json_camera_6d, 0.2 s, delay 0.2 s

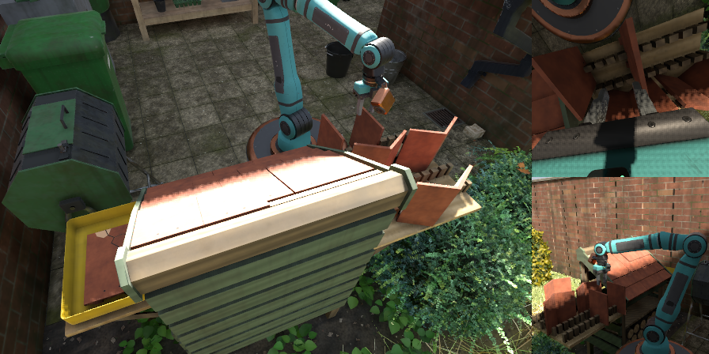R 382 -257 1165, 6 68 73, 96 -23 13, 42. Base. Camera 1630, 0 -66 -75
{"arm": {"position": [0.382, -0.257, 1.165], "rotation": [-0.260, -0.697, 0.668, 0.963, -0.233, 0.132], "gripper": 0.042}, "base": [0.000, 0.000, 0.000]}

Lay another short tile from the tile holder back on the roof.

{"arm": {"position": [0.422, -0.263, 1.196], "rotation": [-0.347, -0.703, 0.621, 0.938, -0.265, 0.224], "gripper": 0.042}, "base": [0.000, 0.000, 0.000]}
